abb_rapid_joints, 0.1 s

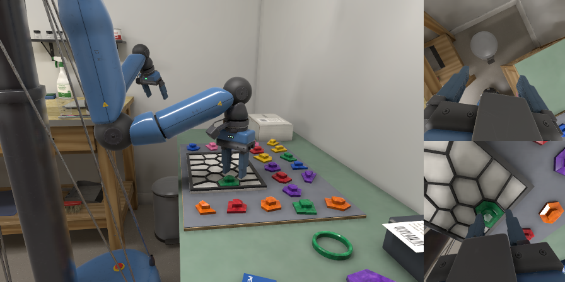R joints 11 -1 114 0 -113 -42, 413 -280 61, 1 0 -100, 51 -86 0, 42. L joints 40 -5 137 0 -106 -3, 357 449 177, 33 28 -90, 61 -79 -2, 94. Torso joints 694. Base. Camera 75 -895 377, 38 87 -31, 92 -40 1
T_ROB_R: MoveAbsJ [11.1,-0.8,113.8,0.4,-112.7,-41.9], vmax, fine, tool0;
T_ROB_R: g_MoveTo 42.2;
T_ROB_L: MoveAbsJ [40.0,-5.2,137.2,-0.1,-106.1,-2.8], vmax, fine, tool0;
T_ROB_L: g_MoveTo 94.0;
Set_torso [693.6];
Set_base [0.0,0.0,0.0];

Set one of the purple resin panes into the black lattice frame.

T_ROB_R: MoveAbsJ [13.8,5.6,106.4,0.4,-111.8,-48.6], vmax, fine, tool0;
T_ROB_L: MoveAbsJ [39.8,-5.2,137.2,-0.2,-106.1,-2.8], vmax, fine, tool0;
Set_base [0.1,0.0,0.0];
